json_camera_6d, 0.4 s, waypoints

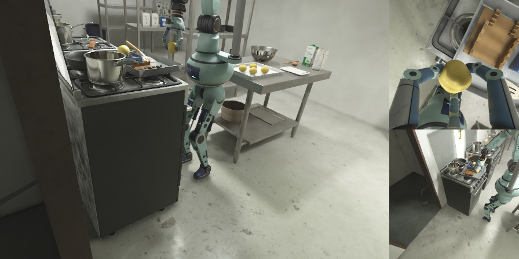R -114 -438 1274, -15 96 25, -65 -29 71, 46, tips 0 -30 147, 27 16 147, -27 16 147. Base. Camera 1314, 10 -87 -49
{"arm": {"position": [-0.114, -0.438, 1.274], "rotation": [-0.748, 0.056, -0.662, -0.647, -0.286, 0.707], "gripper": 0.046, "thumb": [0.000, -0.030, 0.147], "index": [0.027, 0.016, 0.147], "middle": [-0.027, 0.016, 0.147]}, "base": [0.000, 0.000, 0.000]}

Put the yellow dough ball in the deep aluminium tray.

{"arm": {"position": [-0.113, -0.438, 1.273], "rotation": [-0.748, 0.056, -0.662, -0.647, -0.287, 0.706], "gripper": 0.043, "thumb": [0.000, -0.028, 0.146], "index": [0.026, 0.014, 0.146], "middle": [-0.027, 0.015, 0.147]}, "base": [-0.002, -0.035, 0.000]}
